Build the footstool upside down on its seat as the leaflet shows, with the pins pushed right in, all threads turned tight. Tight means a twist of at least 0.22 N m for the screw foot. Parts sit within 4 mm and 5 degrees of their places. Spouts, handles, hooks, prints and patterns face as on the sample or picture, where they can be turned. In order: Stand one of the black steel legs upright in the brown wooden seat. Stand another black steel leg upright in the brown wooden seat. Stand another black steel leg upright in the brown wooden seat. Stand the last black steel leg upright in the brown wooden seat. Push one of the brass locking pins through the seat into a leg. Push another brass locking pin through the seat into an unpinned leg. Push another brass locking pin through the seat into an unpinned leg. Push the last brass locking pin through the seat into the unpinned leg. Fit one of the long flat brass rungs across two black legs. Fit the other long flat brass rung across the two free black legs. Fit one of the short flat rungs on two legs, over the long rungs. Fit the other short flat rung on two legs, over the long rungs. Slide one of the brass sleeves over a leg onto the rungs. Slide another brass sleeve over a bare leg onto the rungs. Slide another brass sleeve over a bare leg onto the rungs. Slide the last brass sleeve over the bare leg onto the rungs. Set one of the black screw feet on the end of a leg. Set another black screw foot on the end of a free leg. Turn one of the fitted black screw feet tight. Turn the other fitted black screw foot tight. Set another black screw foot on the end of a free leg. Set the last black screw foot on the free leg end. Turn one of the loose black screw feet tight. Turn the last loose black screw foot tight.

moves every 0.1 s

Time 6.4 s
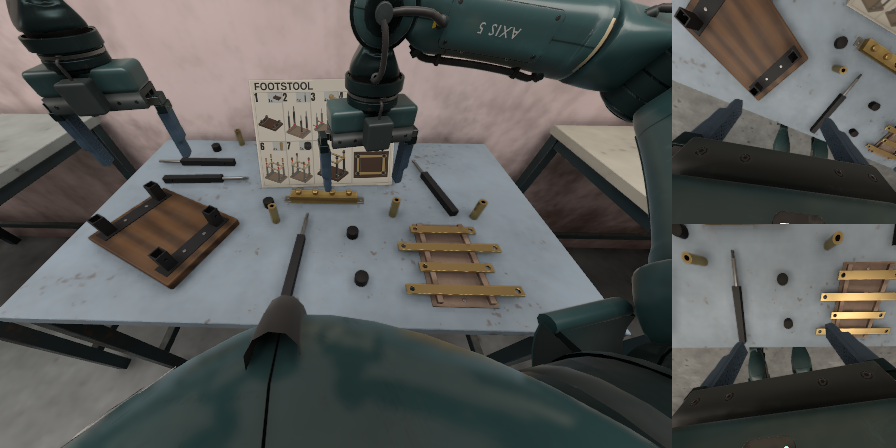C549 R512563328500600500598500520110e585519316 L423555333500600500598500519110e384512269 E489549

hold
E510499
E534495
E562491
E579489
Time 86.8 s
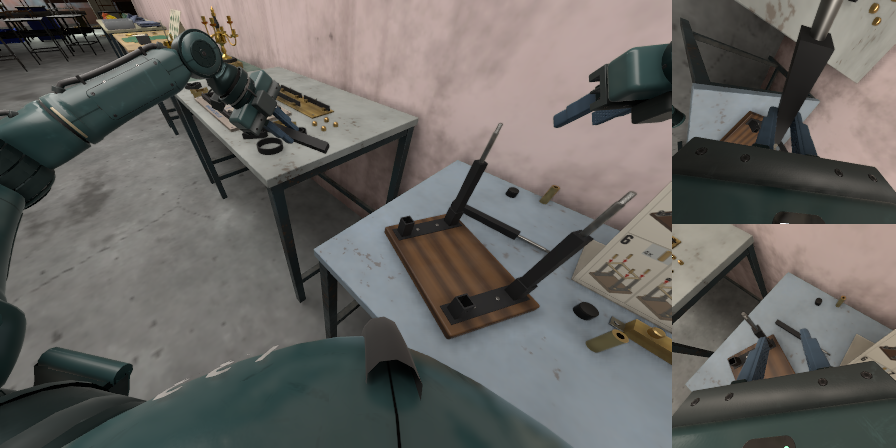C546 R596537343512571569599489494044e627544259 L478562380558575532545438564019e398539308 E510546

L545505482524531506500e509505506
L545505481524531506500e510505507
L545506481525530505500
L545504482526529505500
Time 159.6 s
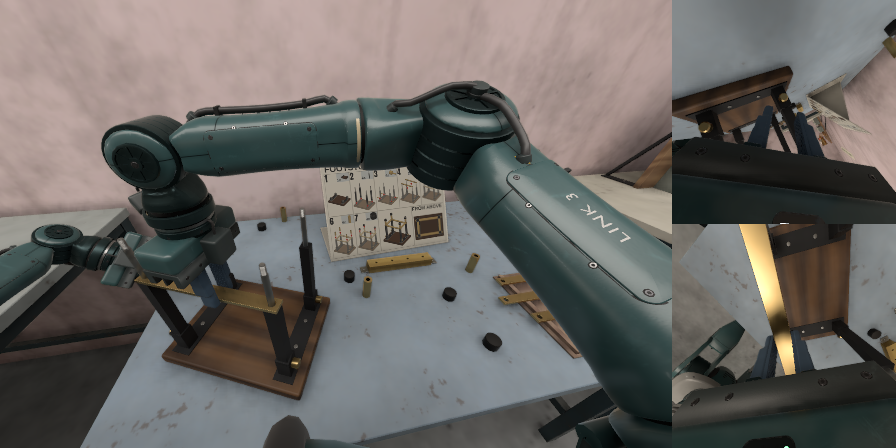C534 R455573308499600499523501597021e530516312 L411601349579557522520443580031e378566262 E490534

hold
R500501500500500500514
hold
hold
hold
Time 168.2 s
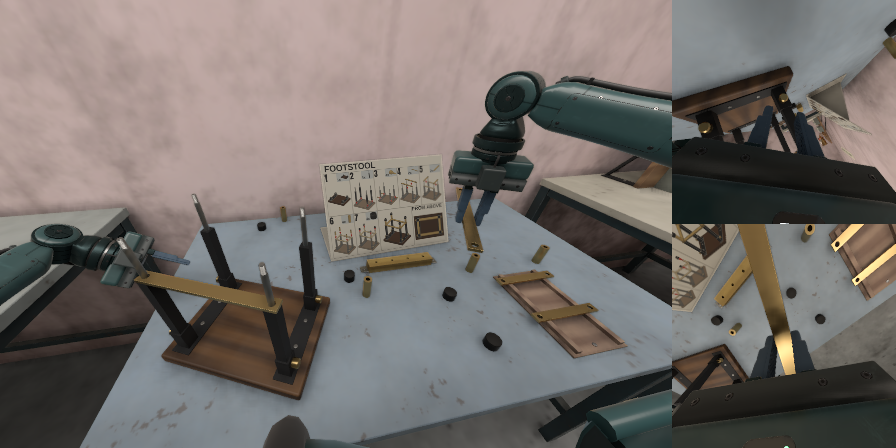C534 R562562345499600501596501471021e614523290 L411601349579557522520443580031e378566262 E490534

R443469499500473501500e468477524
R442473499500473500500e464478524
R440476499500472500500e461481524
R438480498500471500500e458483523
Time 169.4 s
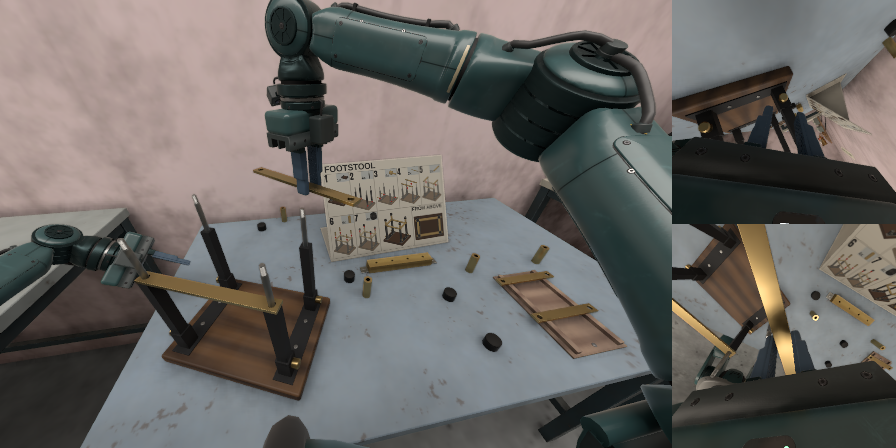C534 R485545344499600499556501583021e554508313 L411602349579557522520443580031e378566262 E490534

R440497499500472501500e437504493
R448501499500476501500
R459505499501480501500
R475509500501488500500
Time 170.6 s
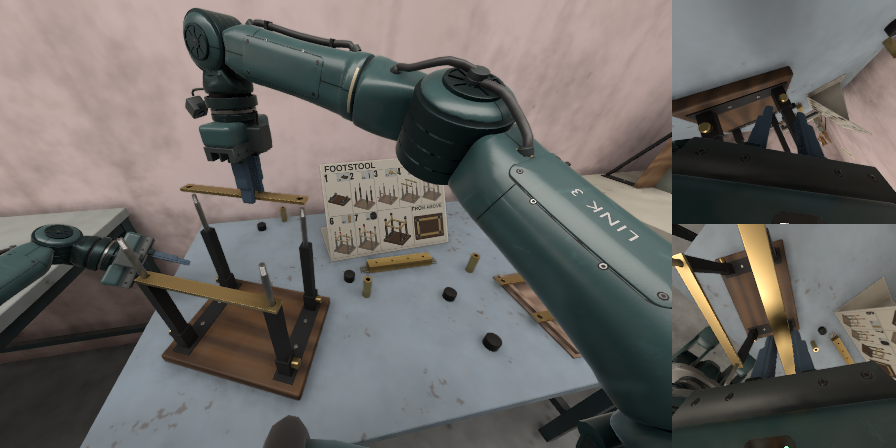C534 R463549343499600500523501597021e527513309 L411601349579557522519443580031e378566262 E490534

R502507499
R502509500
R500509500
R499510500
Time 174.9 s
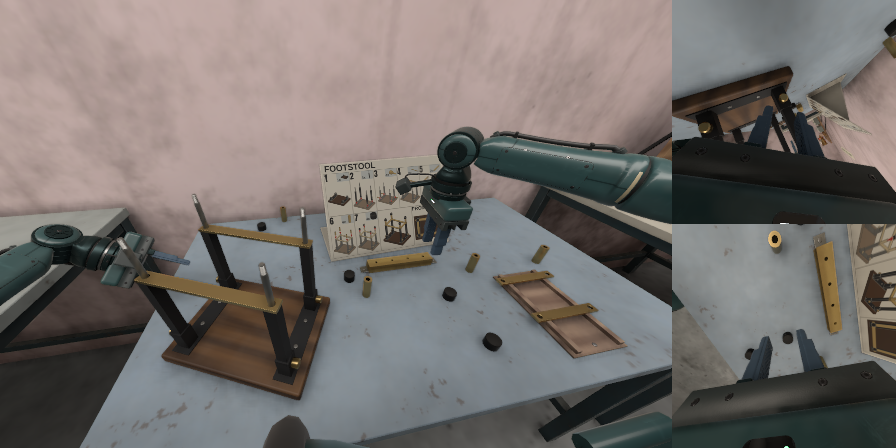C534 R557584349499600501492499600035e611533297 L411601349579557522519443580031e378566262 E490534

R562520489500498500500e532515464
R562521490499498500500e528513463
R561521489500497500500
R561520489
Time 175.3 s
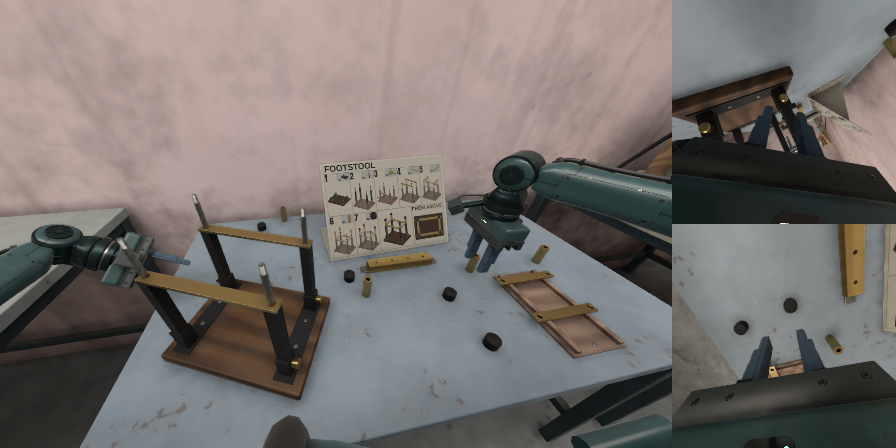C534 R579592345499600500490499599035e623539281 L411601349579557522519443580031e378566262 E490534

R561520489500498499500
R561520490500498499500
R561521490500498499500
R561521489500498500500
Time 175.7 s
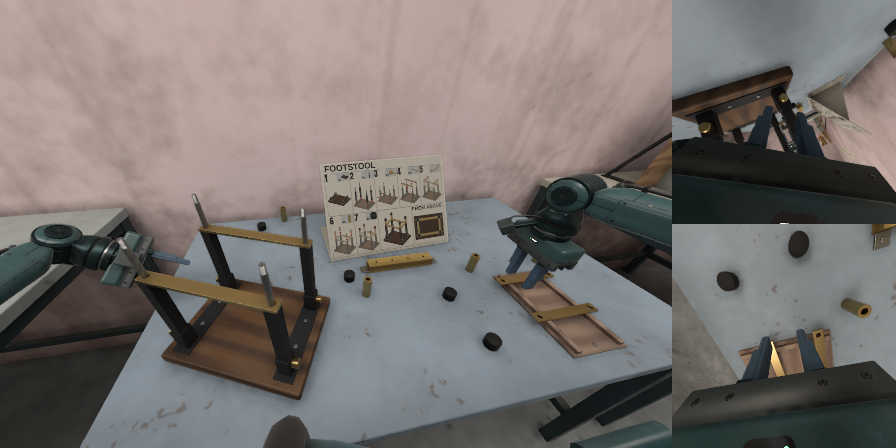C534 R607601340499600501486499599035e629543268 L411601349579557522519443580031e378566262 E490534

R561520489500498500500
R558519490500498499500
R552517491500498499500
R538513493
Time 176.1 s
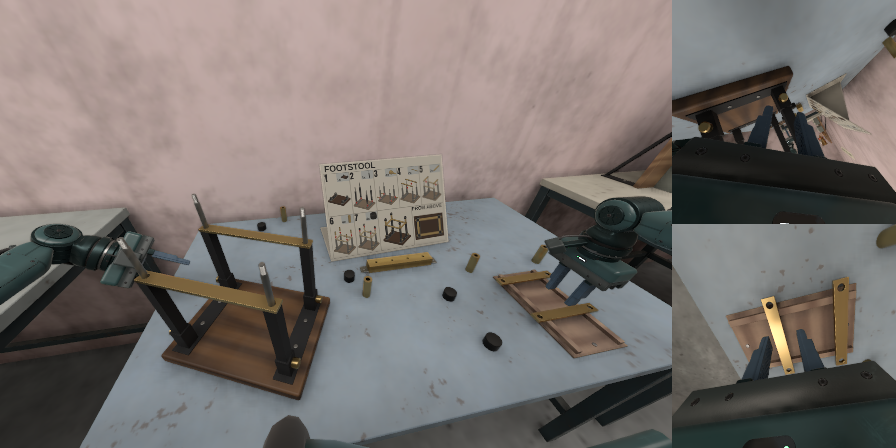C534 R631609336499600501483499599035e631545261 L411601349579557522519443580031e378566262 E490534

R524509495500499500500
R512504498
hold
hold
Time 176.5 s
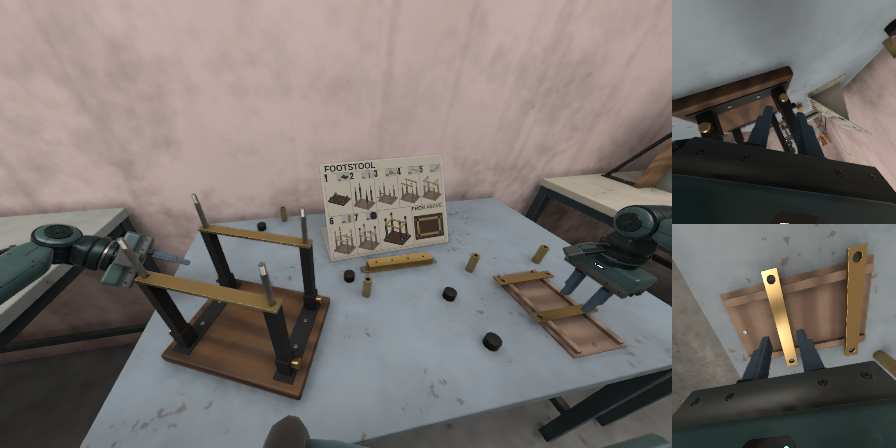C534 R638612335499600501483499598035e631545261 L411601349579557522520443580031e378566262 E490534

hold
hold
R499506500
R499513500
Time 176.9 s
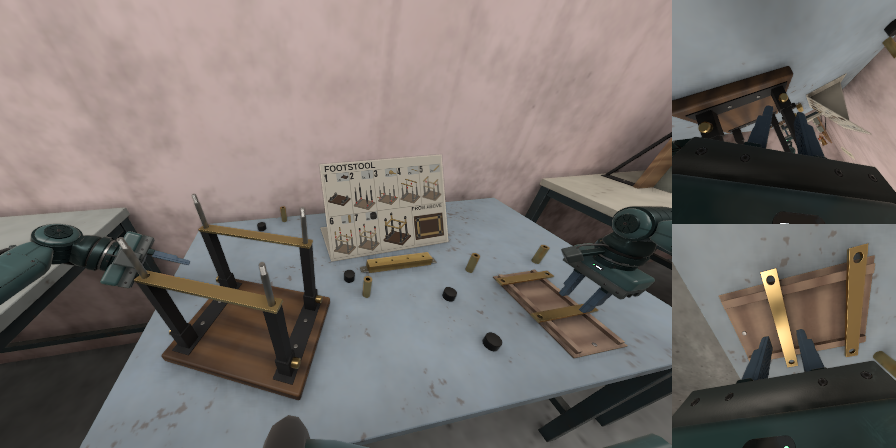C534 R638612335499600501483499598035e631545261 L411601349579557522519443580031e378566262 E490534

R499520499
R499523499500500501500
R499521499
R500515500
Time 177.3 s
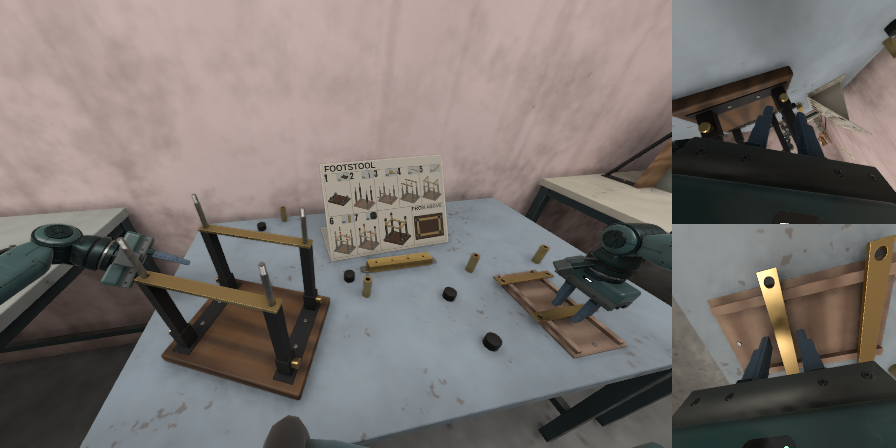C534 R638622334499600501483499598035e630546262 L411601349579557522520443580031e378566262 E490534

R500507500
hold
hold
R500500500500500500465
hold
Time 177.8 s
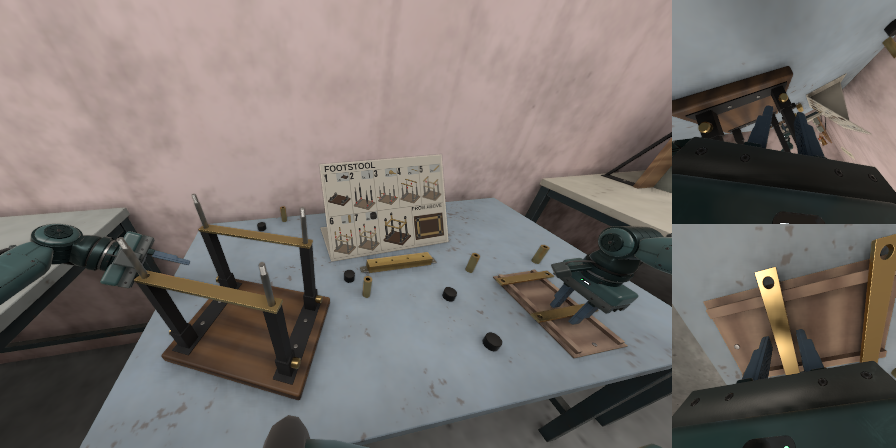C534 R638623334499600501483499598031e630546263 L411601349579557522520443580031e378566262 E490534

hold
hold
hold
hold
R500492500
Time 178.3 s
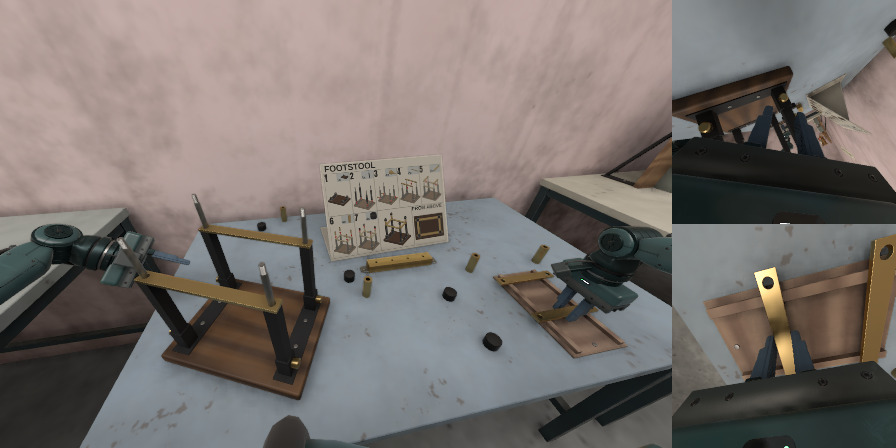C534 R638623334499600501483499598021e630546263 L411601349579557522520443580031e378566262 E490534

R499483500
R493471500500499500500
R484462499500497500500
R471459498500494500500
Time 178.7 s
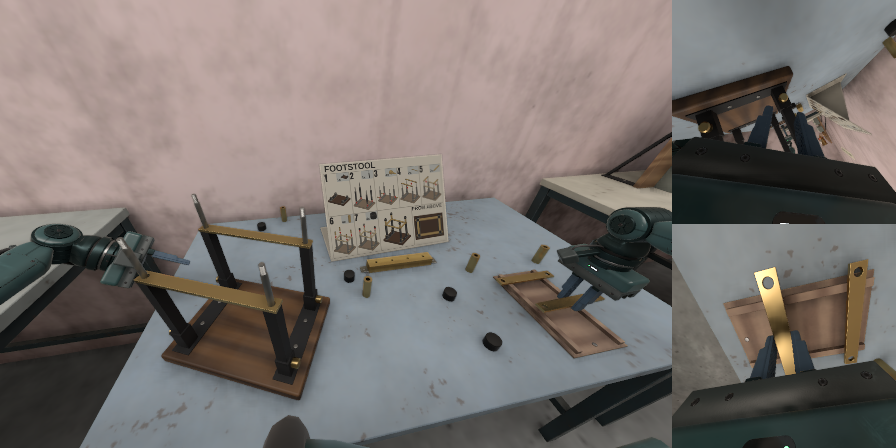C534 R633610334499600501480499598021e631545260 L411601349579557522520443580031e378566262 E490534

R459461497500491500500
R450464496500489500500
R446466495500489500500
R444467495500489500500
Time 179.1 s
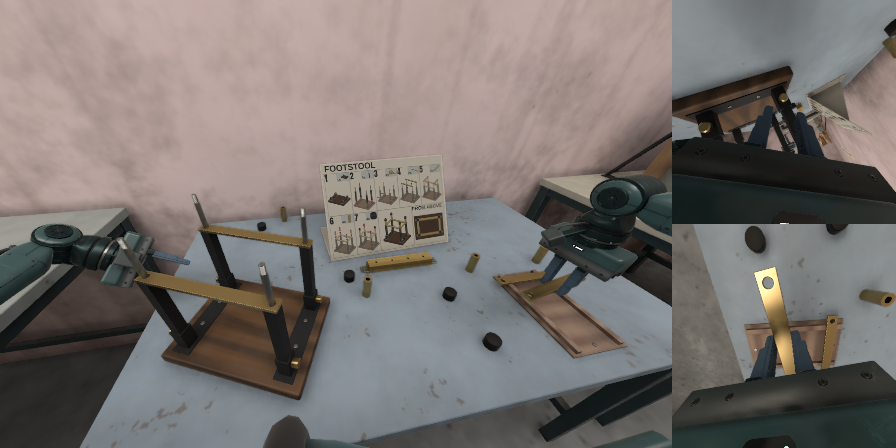C534 R616597332499600501467498594021e631544259 L411601349579557522520443580031e378566262 E490534

R444468495499488501500
R444468495499488501500
R444467495500488501500e493490524 Le500501500
R444467496500488500500
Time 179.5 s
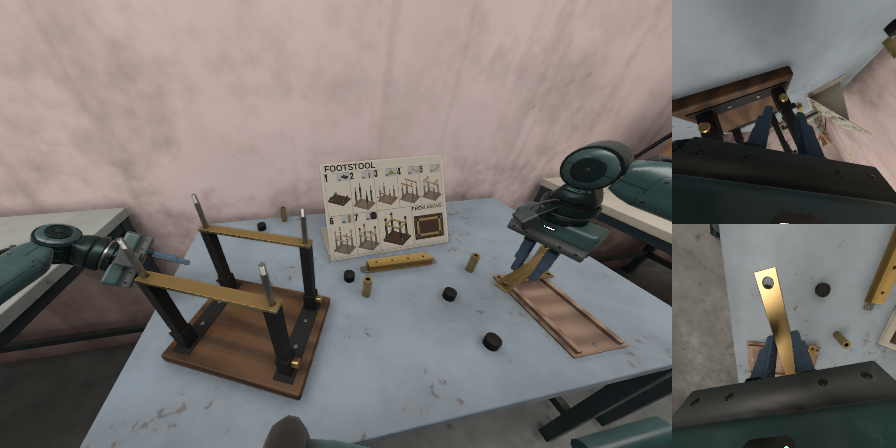C534 R590582330499600501450498587021e630542266 L411601349579557522520443580031e378566262 E490534

R443467495500488500500
R442470494499488500500
R443472495499488501500
R442473496500488501500e477477536
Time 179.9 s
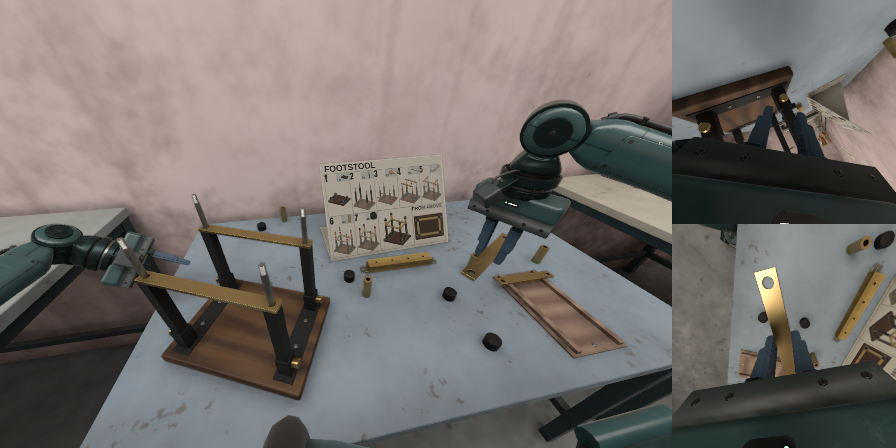C534 R566570328499600500435499576021e623535280 L411601349579557522520443580031e378566262 E490534

R441474495500487500500
R441475494500487500500
R440477495500487501500
R440479495500488501500
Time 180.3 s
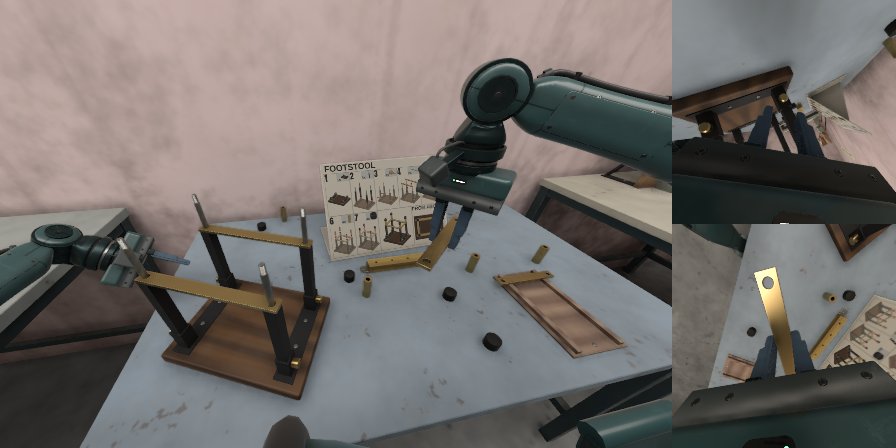C534 R542560326499600500422499563021e610526295 L411601349579557522520443580031e378566262 E490534

R439481495500487500500e455476531
R439482494500487500500e452476527
R439483494500487501500e449479524
R438484495500487501500e446482521
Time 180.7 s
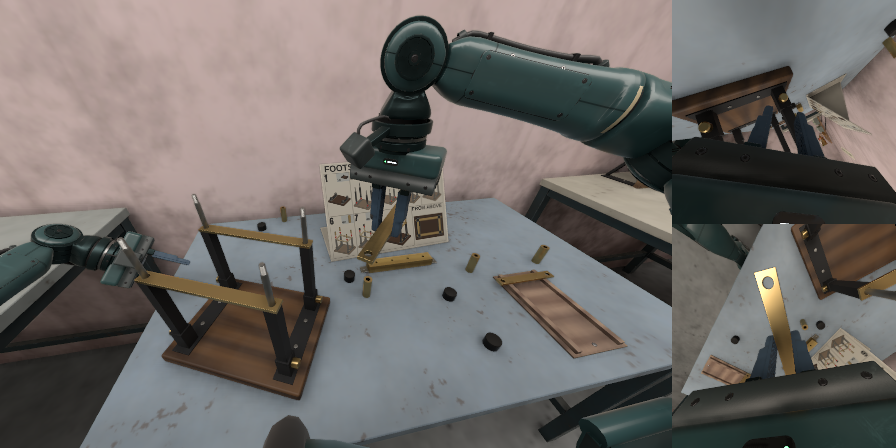C534 R516553323499600500412499548021e590516307 L411601349579557522520443580031e378566262 E490534

R438484495500487500500e444484517
R438484494500487500500e442485512
R440485494500487501500e443487507
R447490495500489501500e450491503
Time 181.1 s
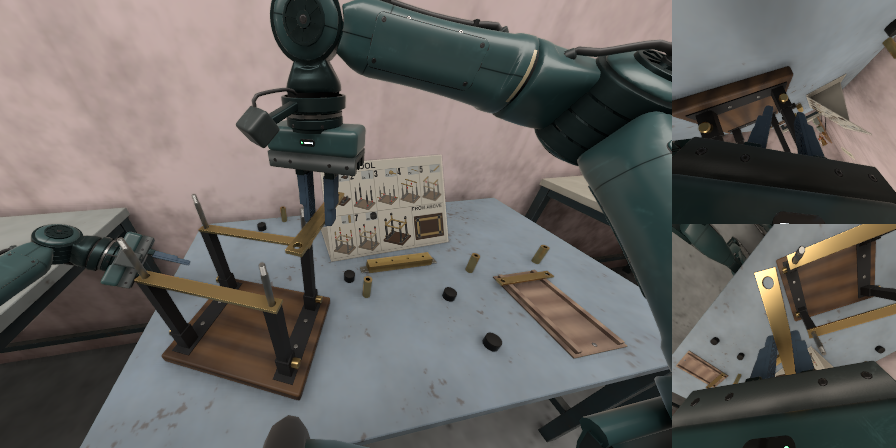C534 R491546321499600499405500531021e566510313 L411601349579557522520443580031e378566262 E490534

R457496496500491501500
R472505498501494500500
R486510499501496500500
R495508500
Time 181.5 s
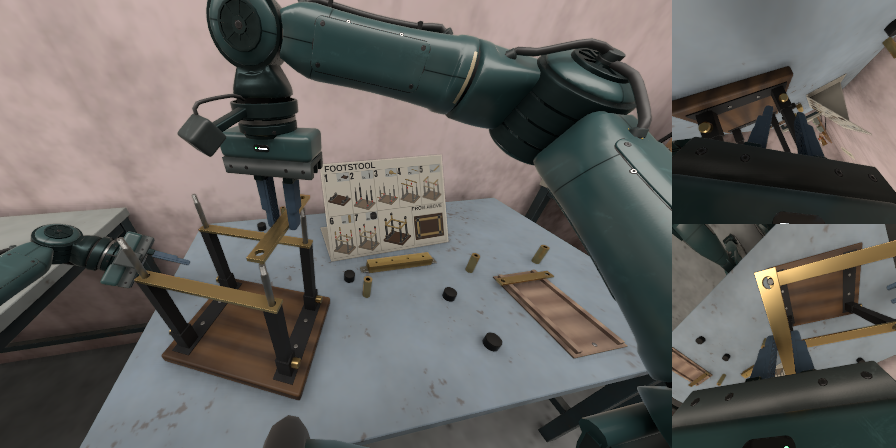C534 R481548320499600500403500523021e554510313 L411601349579557522520443580031e378566262 E490534

hold
R500500500
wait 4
R501499500
hold
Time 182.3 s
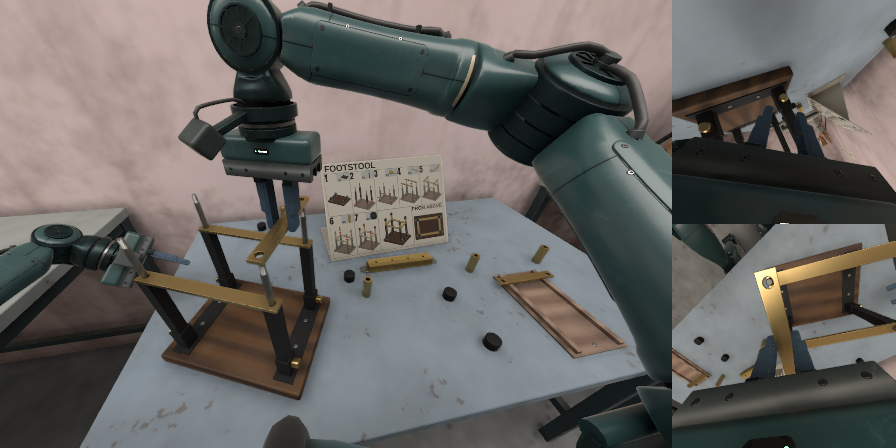C534 R481549320499600500403499523021e554510314 L411601349579557522520443580031e378566262 E490534

hold
hold
R499503500499500501500
R499507500498499502500
R500509500498499502500
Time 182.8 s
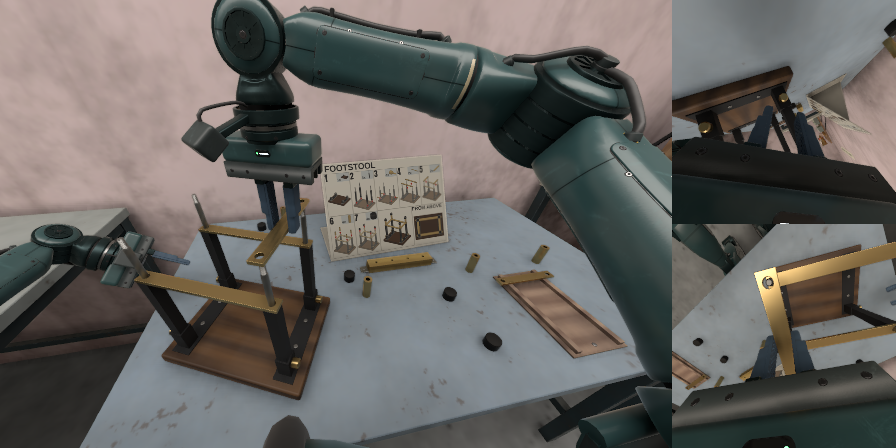C534 R481550320498600498403498522021e554511314 L411601349579557522520443580031e378566262 E490534

R500509500
R500509500
R500511500
R500514500
